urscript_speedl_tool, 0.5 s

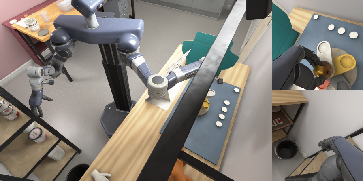R -626 820 492, 0 100 0, -22 0 -97, 96, tips 15 -12 123, 21 106 124, 4 106 125, -13 107 122, -28 104 102. L 377 812 588, -26 95 -15, -82 -30 -49, 24, tips 14 -27 124, 24 -66 125, 6 -66 125, -10 -42 56, -22 -42 51. Base. Camera 1021, -5 80 59, 100 6 0

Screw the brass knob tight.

speedl(in_tool([0.000, 0.000, 0.000, 0.00, 0.00, 0.00]), a=5) # right
rq_move(0) # right
set_thumb([0.000, 0.000, 0.000]) # right
set_index([0.000, 0.000, 0.000]) # right
set_middle([0.000, 0.000, 0.000]) # right
set_ring([0.000, 0.000, 0.000]) # right
set_little([0.000, 0.000, 0.000]) # right
speedl(in_tool([0.002, 0.001, 0.001, 0.01, -0.62, 1.99]), a=5) # left
rq_move(232) # left
set_thumb([0.000, 0.000, 0.000]) # left
set_index([0.000, 0.000, 0.000]) # left
set_middle([0.000, 0.000, 0.000]) # left
set_ring([0.000, 0.000, 0.000]) # left
set_little([0.000, 0.000, 0.000]) # left
set_base([0.000, 0.000, 0.000])
